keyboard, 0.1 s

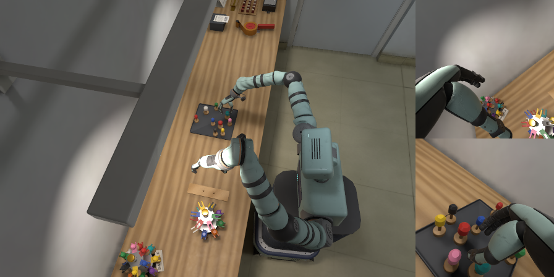R 35 1385 973, 0 93 -38, -100 0 -1, 37, tips 13 14 105, 18 64 106, 4 64 106. L -41 858 366, 0 100 0, 99 0 -11, 81, tips 13 10 103, 18 -89 104, 3 -90 105. Base. Camera 1498, -5 87 49, 100 6 0

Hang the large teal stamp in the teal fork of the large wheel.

R> d2 f4 w11
